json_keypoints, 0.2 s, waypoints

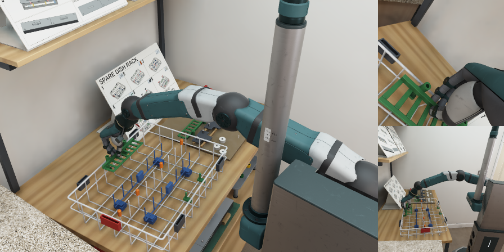R -44 760 130, 8 -6 -99, -22 97 -8, 3, tips 15 36 124, 23 54 125, 7 54 125. Base. Camera -662 -118 998, 61 53 -58, 66 -75 0
{"arm": {"points": [-53.9, 768.0, 249.6, -41.7, 749.2, 131.2, -46.6, 771.4, 129.4], "thumb": [14.5, 36.1, 123.8], "index": [23.2, 53.7, 124.5], "middle": [6.6, 53.9, 125.0]}, "base": [0.0, 0.0, 0.000]}

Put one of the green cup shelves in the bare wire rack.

{"arm": {"points": [-54.6, 769.0, 247.4, -42.7, 751.5, 128.9, -47.0, 771.0, 127.2], "thumb": [14.9, 48.5, 119.4], "index": [22.1, 48.1, 122.3], "middle": [6.0, 47.5, 121.7]}, "base": [-0.3, 0.0, 0.000]}
